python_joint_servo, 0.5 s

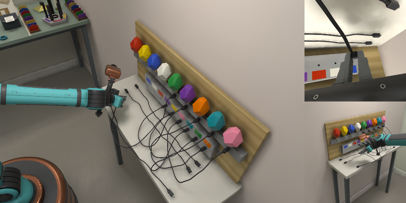R joints -9 -5 117 51 38 -73, 685 210 920, 49 57 -66, -75 66 0, 11. Camera 682 -624 1761, 13 68 -72, 98 -18 0
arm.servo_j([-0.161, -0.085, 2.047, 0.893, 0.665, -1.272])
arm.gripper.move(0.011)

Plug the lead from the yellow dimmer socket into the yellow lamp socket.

arm.servo_j([-0.361, -0.010, 1.828, 0.224, 0.456, -0.284])
arm.gripper.move(0.000)
